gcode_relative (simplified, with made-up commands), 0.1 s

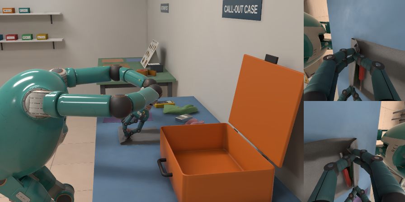R 439 -102 845, -56 0 -83, -83 0 56, 0, tips 0 -6 146, 12 3 147, -12 4 146. L 440 44 842, -56 0 -83, 83 1 -56, 0, tips 0 5 145, 12 -6 146, -12 -6 147. Base. Camera 346 -1591 1419, 13 95 -27, 99 -14 -1

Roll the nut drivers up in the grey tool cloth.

T1 G91 G1 X1.9 Y0.0 Z-0.3 A-0.2 B0.4 C0.0 S0.0
T2 G91 G1 X2.7 Y-0.3 Z-0.1 A-0.1 B0.4 C0.0 S0.0
